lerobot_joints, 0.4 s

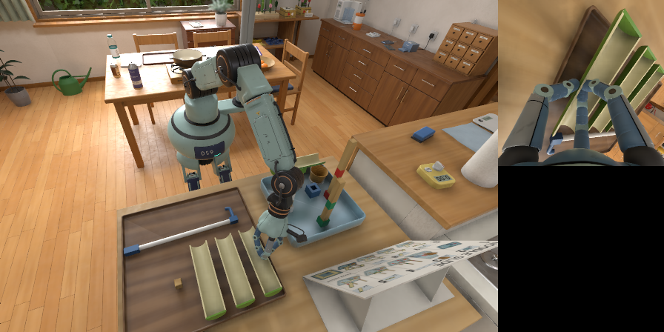R joints -9 47 79 -37 39 125, 641 16 62, 28 -32 -91, -3 -95 32, 1, tips 0 -11 146, 6 4 146, -4 5 146. Torso joints 283. Base. Camera 938 -187 773, -65 29 -70, 37 93 5
{"j1.pos": -9.2, "j2.pos": 46.7, "j3.pos": 79.2, "j4.pos": -36.7, "j5.pos": 38.9, "j6.pos": 125.5, "grip.pos": 1, "thumb_x.pos": 0.0, "thumb_y.pos": -11.2, "thumb_z.pos": 146.1, "index_x.pos": 6.3, "index_y.pos": 3.9, "index_z.pos": 146.1, "middle_x.pos": -4.5, "middle_y.pos": 5.3, "middle_z.pos": 146.1, "t1.pos": 283.2, "forward.pos": 0.0, "left.pos": 0.0, "turn_left.pos": 0.0}

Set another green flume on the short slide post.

{"j1.pos": -9.3, "j2.pos": 44.5, "j3.pos": 79.3, "j4.pos": -35.2, "j5.pos": 40.5, "j6.pos": 123.6, "grip.pos": 7, "thumb_x.pos": 0.0, "thumb_y.pos": 5.1, "thumb_z.pos": 136.6, "index_x.pos": -14.0, "index_y.pos": -7.8, "index_z.pos": 130.7, "middle_x.pos": 15.1, "middle_y.pos": -8.4, "middle_z.pos": 130.1, "t1.pos": 283.2, "forward.pos": 0.1, "left.pos": 0.0, "turn_left.pos": 0.0}
